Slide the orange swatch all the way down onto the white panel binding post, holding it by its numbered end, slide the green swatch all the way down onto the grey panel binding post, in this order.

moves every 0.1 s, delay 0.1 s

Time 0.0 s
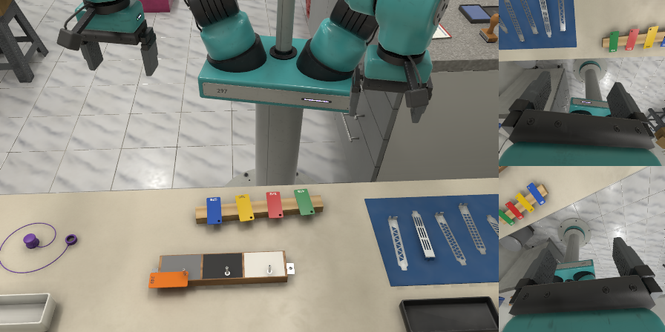C547 R443604403500600500401500517094 L557617386500600501401499516094

hold
R501502497500501500500
R501504493500504500500
R503510485500508500500
R505515476500512500493
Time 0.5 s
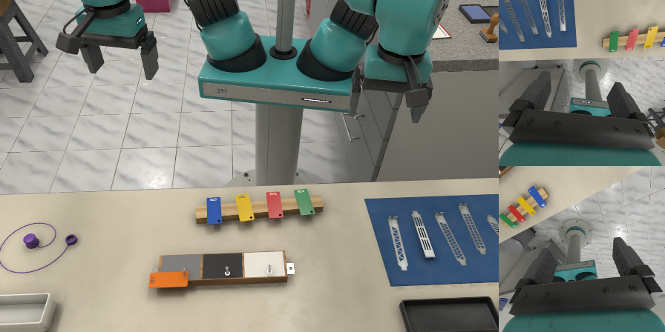C547 R443606401500600500402500521094 L557617386500600501401500516094

R506520469500515500500
R506522466500517500493
R506524465500518500500
R506524465500518500494
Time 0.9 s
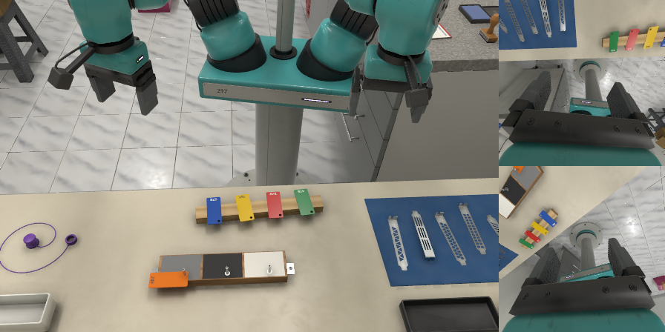C547 R446615387500600501410500543080 L557617386500600500401500516094

R506524466499518500500
R507525466499518500494
R507525466500518500500
R507527466500519500493
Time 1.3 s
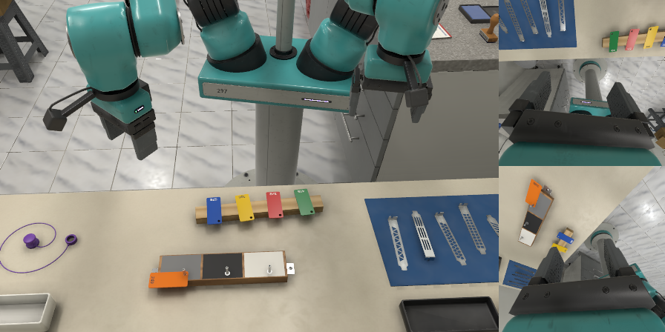C547 R449625372500600501425500566068 L557617386500600500401500516094

R506526467499518500500
R506527467499518500495
R506528468500518500500
R506529469500518500500
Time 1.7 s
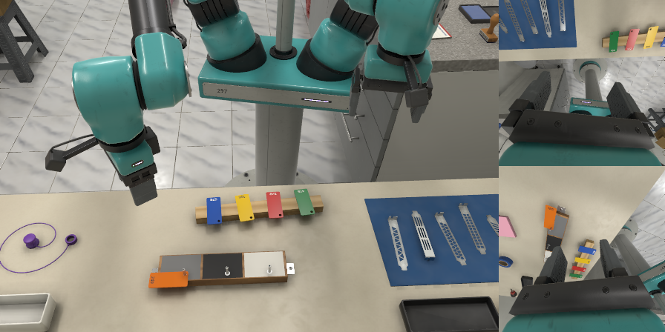C547 R452637358500600501446500584056 L557617386500600500401500516094

R506529470499518500500
R506531470499518500500
R505533472500518500500
R504534475500518500500
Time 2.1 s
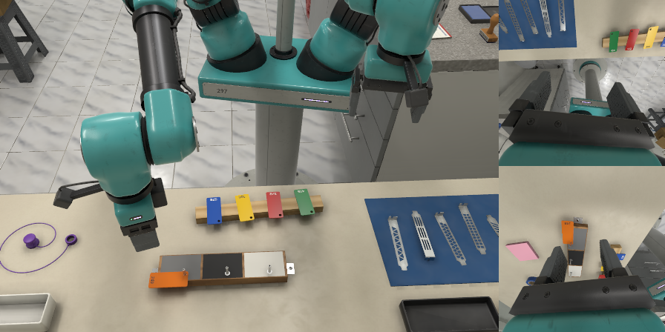C547 R455650345500600500471500596056 L557617386500600500401500516094

R504532480499516501500
R503529486499513501500
R501521492499508500500
R500515496
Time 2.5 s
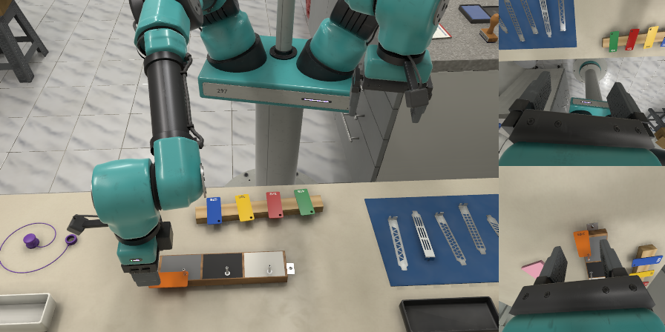C547 R456663337500600500493500600056 L557617386500600501401500516094

R500507499
hold
hold
R500501500500500500493
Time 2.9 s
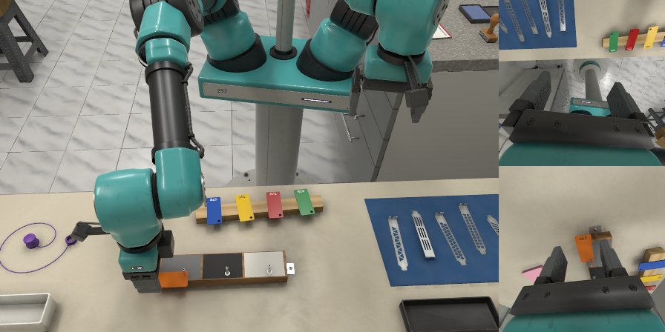C547 R456666337500600500494500600056 L557617386500600501401500516094

R499504500
R499508501500500500484
R498513502
R498516502500501500500
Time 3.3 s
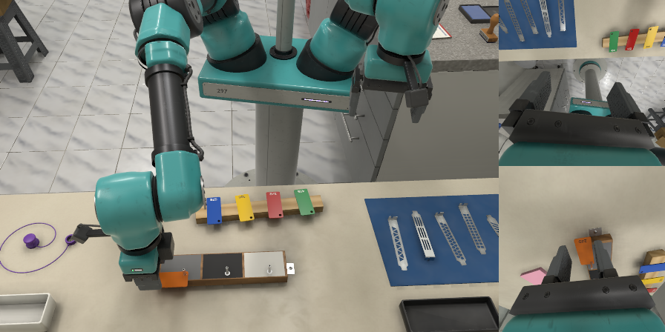C547 R456669337500600500494500600037 L557617386500600501401500516094

R499515501
R501509500
R500505500
R500503500
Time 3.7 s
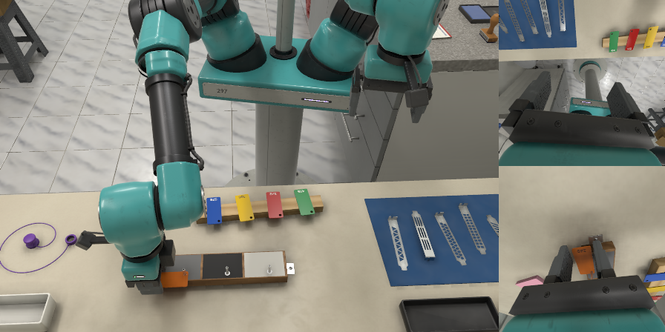C547 R455674337500600500495500600037 L557617386500600501401500516094

hold
R500501500500500500463
hold
hold
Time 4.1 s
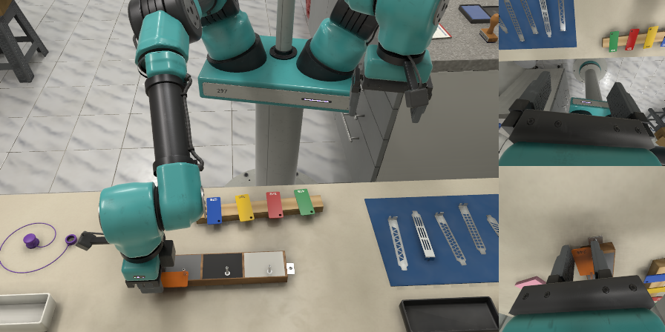C547 R455674337500600500495500600030 L557617386500600501401500516094

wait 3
R500499499
R500495499
R501490499
R500486500
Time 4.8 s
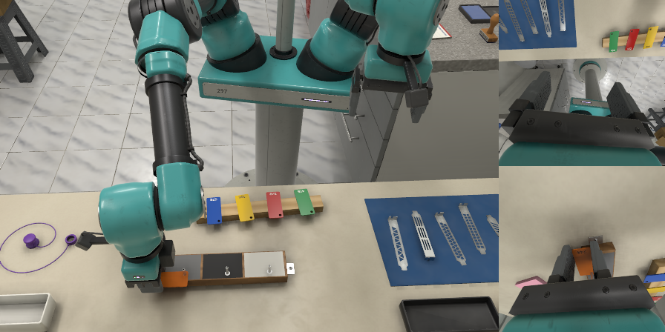C547 R455674337500600500495500600029 L557617386500600501401500516094

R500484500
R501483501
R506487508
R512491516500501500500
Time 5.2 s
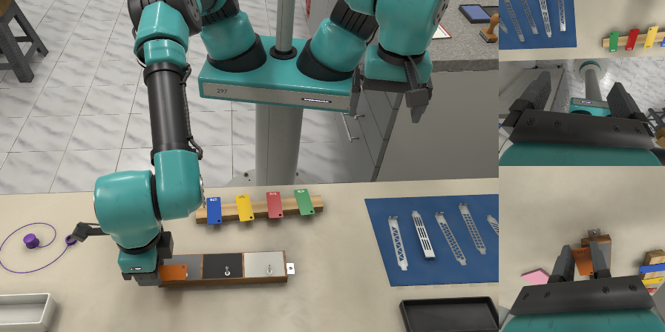C547 R455667337500600500495500600029 L557617386500600501401500516094

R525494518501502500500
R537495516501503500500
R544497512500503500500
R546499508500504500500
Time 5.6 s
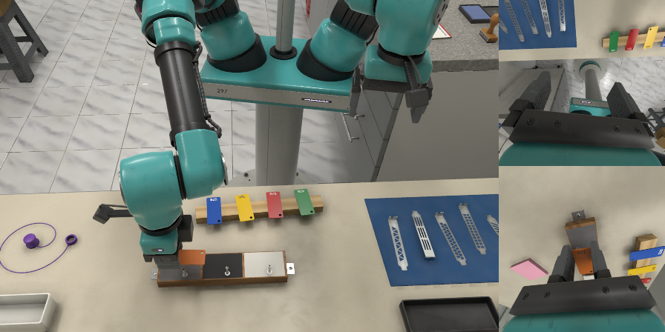C547 R466664344500600500498500600029 L557617386500600501401499516094

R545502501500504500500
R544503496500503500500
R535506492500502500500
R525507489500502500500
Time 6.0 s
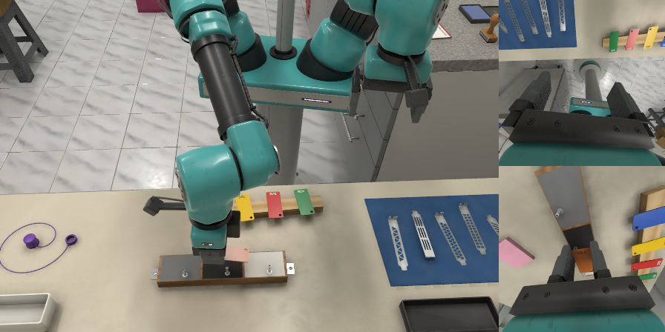C547 R485664346499600500503500600029 L557617386500600501401500516094

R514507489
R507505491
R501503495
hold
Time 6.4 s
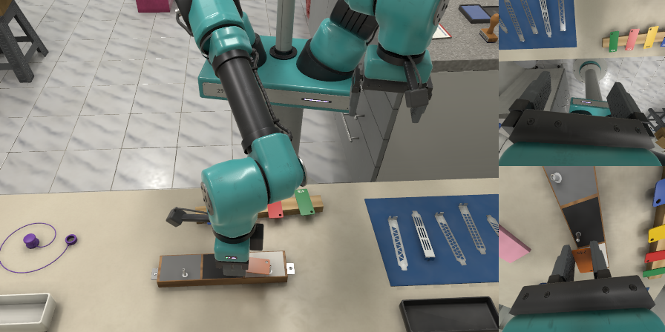C547 R493667341499600500505500600029 L557617386500600501401500516094

hold
hold
R502501499499500495500
R504503499499500491500
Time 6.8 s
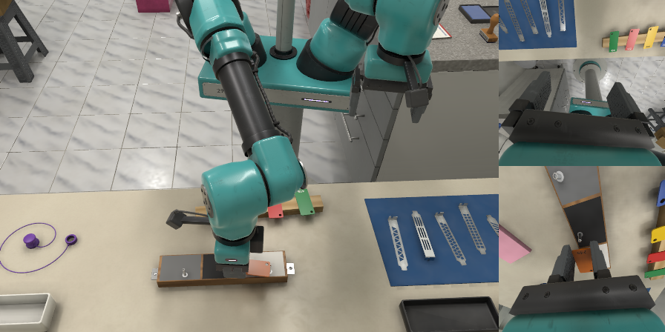C547 R493667341500600500505500600029 L557617386500600501401500516094

R503503499499500491500
R502503499499500494500
R500503500500500497500
R500503500
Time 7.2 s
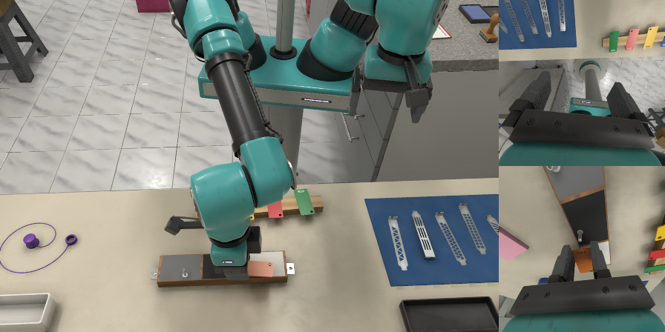C547 R494669340511599498505501600029 L557617386500600501401499516094

R500504500
R500504500
R500503500
hold
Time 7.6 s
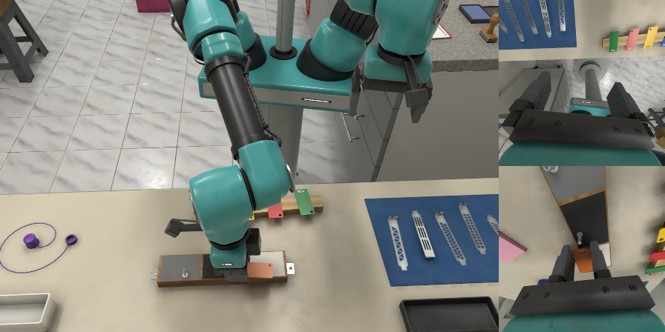C547 R494670341512599499505501600029 L557617386500600501401500516094

hold
hold
R500502500
R500504500
R500506500
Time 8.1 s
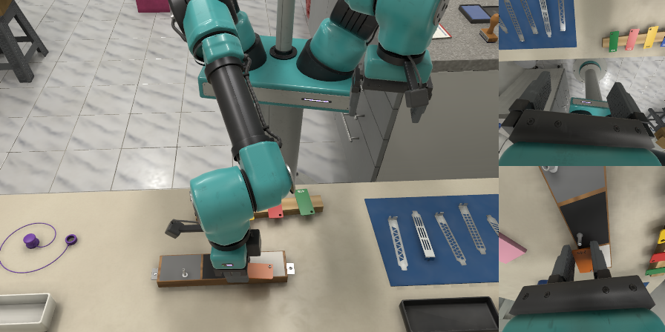C547 R494671341511599499505501600029 L557617386500600501401500516094

R500507500
R500506500
R500504500500501500510
R500502500
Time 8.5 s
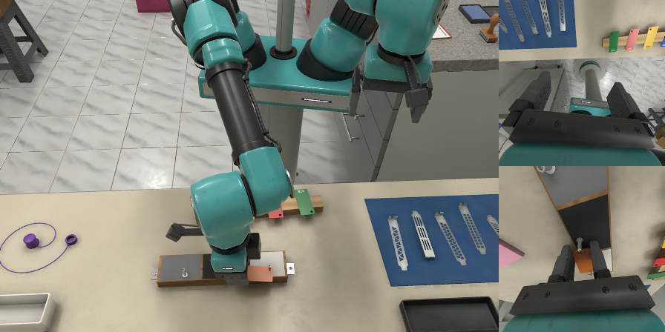C547 R494673341511599499505501600029 L557617386500600501401500516094

R500501500500500500500
R500501500
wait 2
R500495500 L497503500500499500500
R499489500 L493508499500498500496
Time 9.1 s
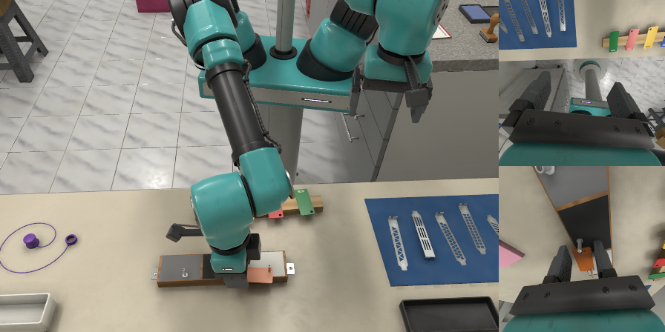C547 R494674341511599499505501600039 L557617386500600501401500516094

R497479502 L486516499500497500500
R492473506 L480523499500495500487
R481469513 L475529499500494500500
R470470520500500500505 L471536498500493500485
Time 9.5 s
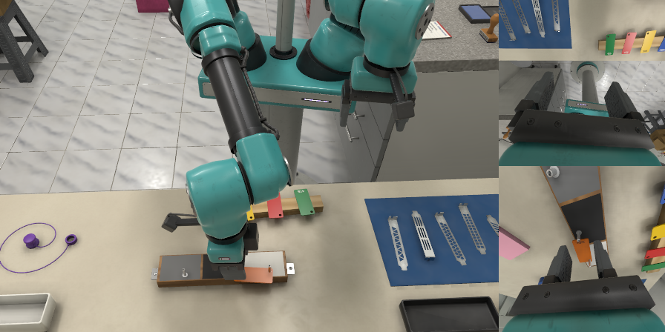C547 R492666342511599499505501600039 L551623385500600500401500511081

R464473525 L470538498499492500500
R462478527500500500505 L472539498499492500487
R460480529 L473540498500492500500
R459482529501500500503 L474541498500492500500
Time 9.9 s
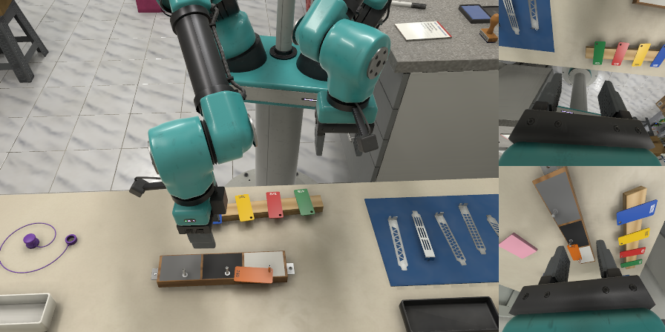C547 R478654352511599498505501600046 L539640384500600500400500500057

R459483529 L478540499500492501500
R458485529500500500503 L482538499499493501500
R457485530500500500500 L488532499499495500500
R459486529501500500503 L493525499500496500500
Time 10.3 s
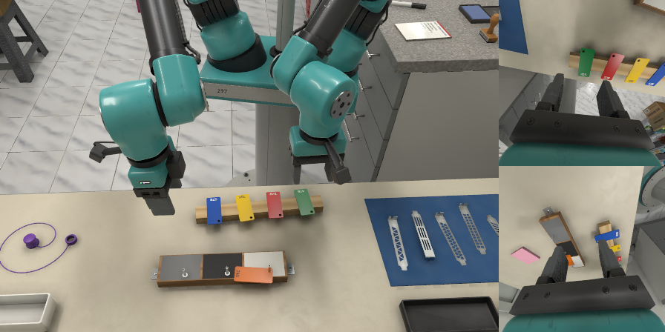C547 R459647365512599498506501600052 L529657384500600500401500488056

R458487530 L496518500
R458488530500500500503 L499510500
R457488530 L500504500
R458489530
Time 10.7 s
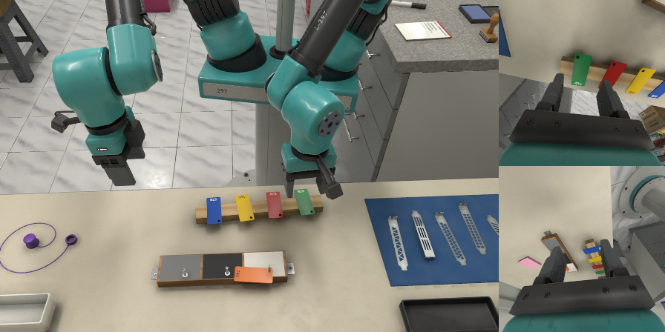C547 R441641377512599498506501600058 L527666383500600500401500484056

R458490530
R459490529 L500500500
R459490529
R462491527501500500503
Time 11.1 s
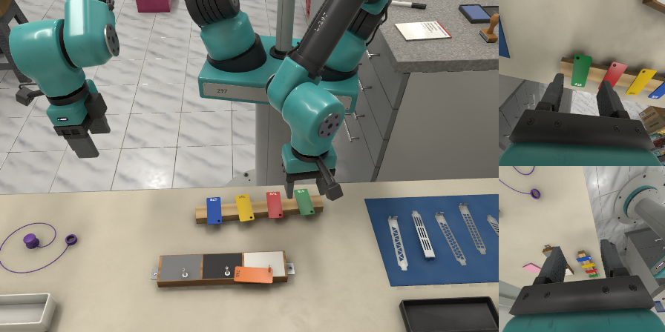C547 R423637390512599498505501600058 L527666383500600500401500484056

R467493522
R475495517
R484497512
R490498507
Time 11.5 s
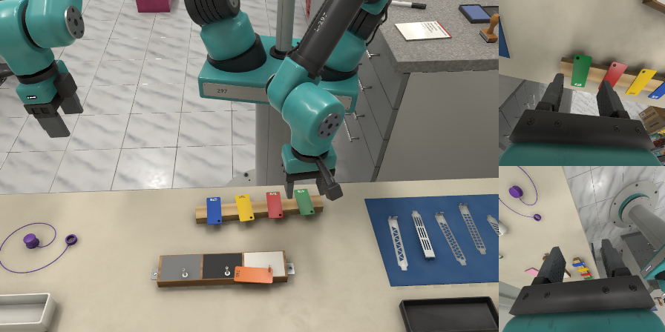C547 R408633400512599499505501600061 L527666383500600500401500484056

R496499503
hold
R500500500
hold
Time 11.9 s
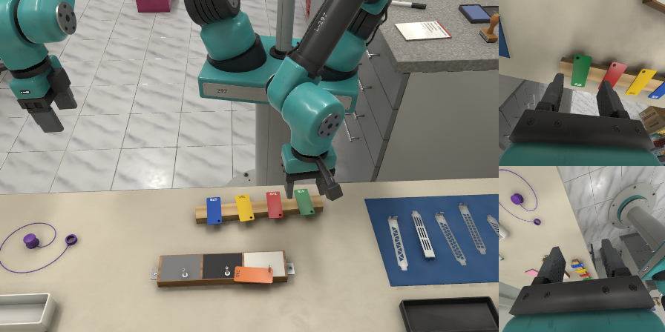C547 R406633402512599499505500600061 L527666383500600500401500484056

L500501500500500500493
L501504499
L502509498500499500480
L502516497
L502519498
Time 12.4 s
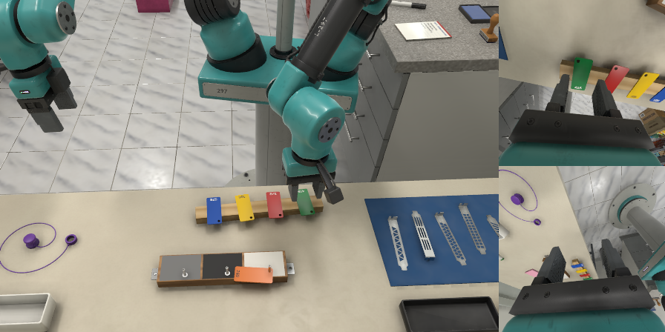C547 R406633402512599499505500600061 L527668383500600500401500484040

L501516499
L500511499
L500507499
L500504500
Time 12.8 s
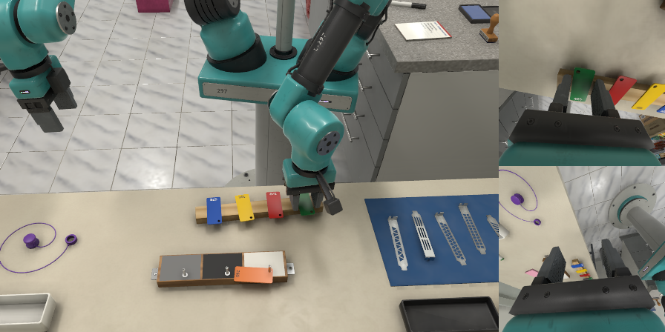C547 R406633402512599499505500600061 L528675382500600500401500484036

hold
L500501500
L501501500500499500464
hold
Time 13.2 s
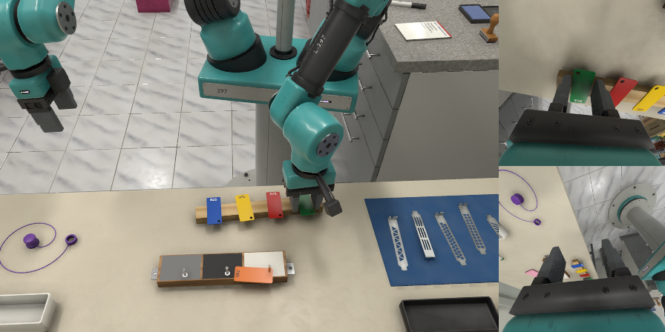C547 R406633402512599499505500600061 L528676382500600500401500483036

hold
hold
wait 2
L500496500
L499491500
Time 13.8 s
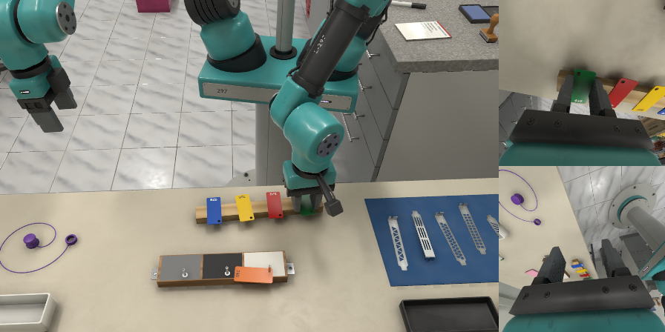C547 R406633402512599499505500600061 L528676382500600500402500483029

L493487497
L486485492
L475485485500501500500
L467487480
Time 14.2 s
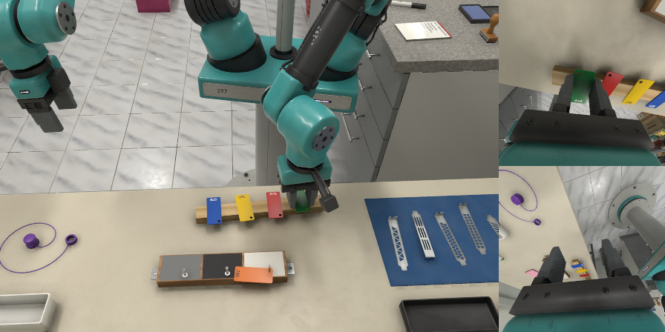C547 R406633402512599499505500600061 L524670380500600500401500483029

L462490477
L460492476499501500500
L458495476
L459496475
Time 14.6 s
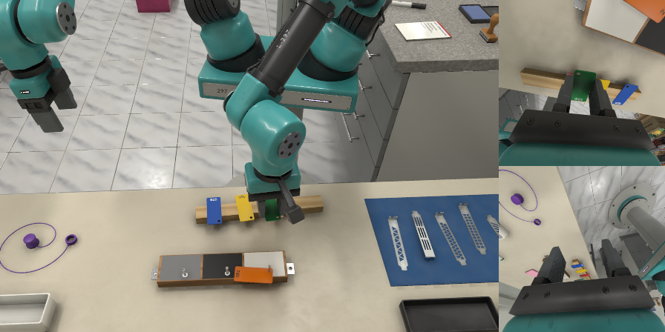C547 R406633402512599499505500600061 L507666370500600500401500484029

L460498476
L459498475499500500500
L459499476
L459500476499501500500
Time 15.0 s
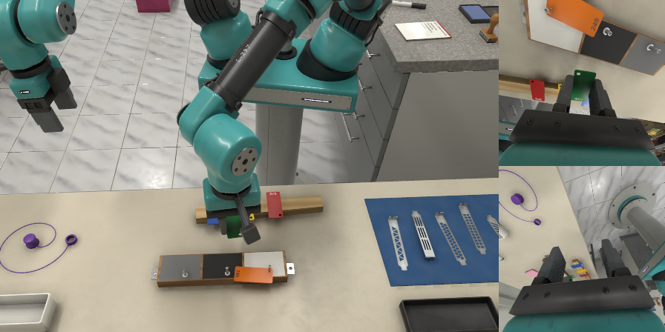C547 R406633402512599499505500600061 L489665359500600499401500485029

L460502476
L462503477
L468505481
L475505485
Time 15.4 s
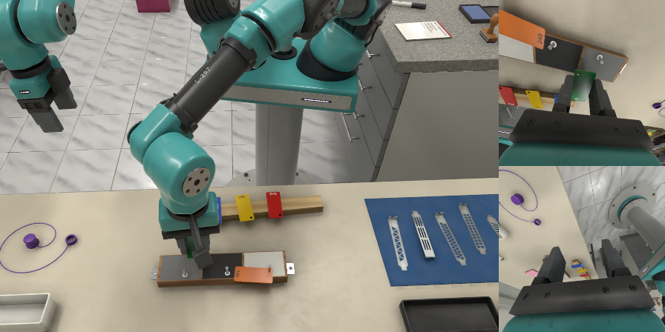C547 R406633402512599499505501600061 L472666349500600499401500485029

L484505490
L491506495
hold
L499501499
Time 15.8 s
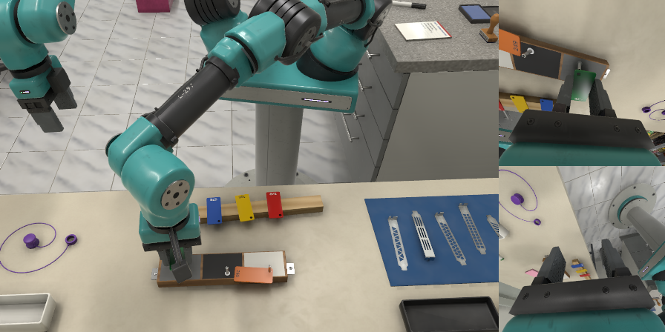C547 R406633402512599499505500600061 L466668345500600499401500485029

hold
hold
L500501501503500501500
L500501502506500501500
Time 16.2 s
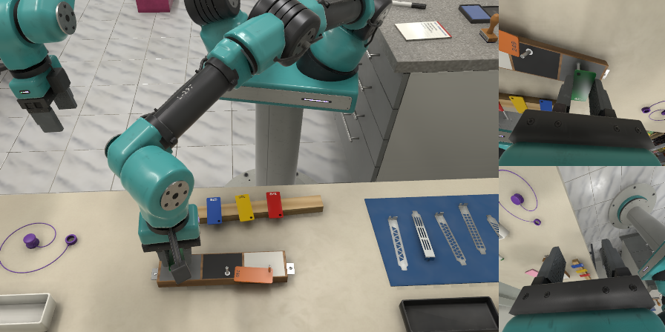C547 R406633402512599499505500600061 L466668345500600499401500485029

L500504501507500501500
L500506501505500501500
L501506501
L500504500
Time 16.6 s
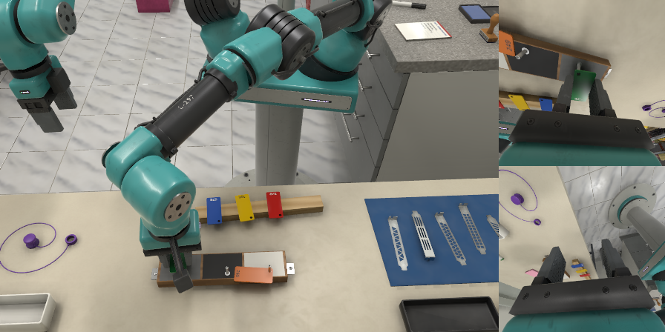C547 R406633402512599499505500600061 L466670346498600507401499485029

L500504500
L500504500
L500503500
hold
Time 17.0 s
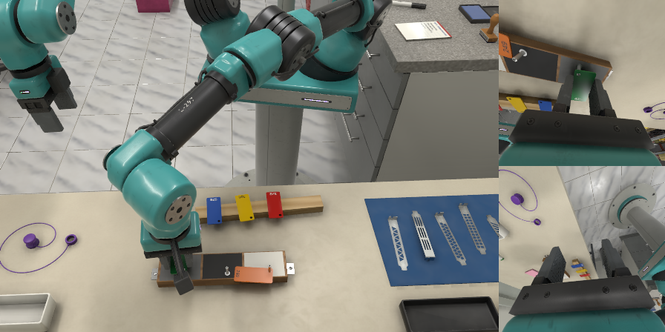C547 R406633402512599499505500600061 L466671346498600507401499485029

hold
L500503500
L500505500
L500507500
L500508500
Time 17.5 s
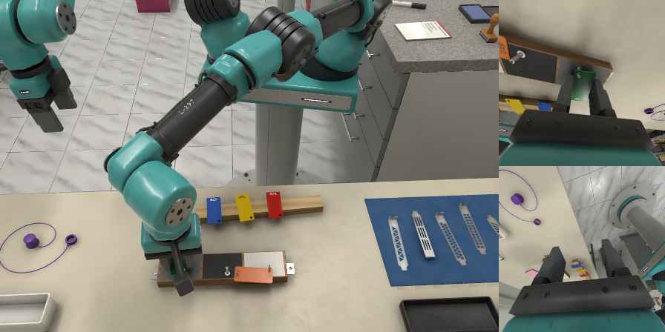C547 R406633402512599499505500600061 L466673346498600507401499485029

L500507500
L500505499500500500510
hold
hold
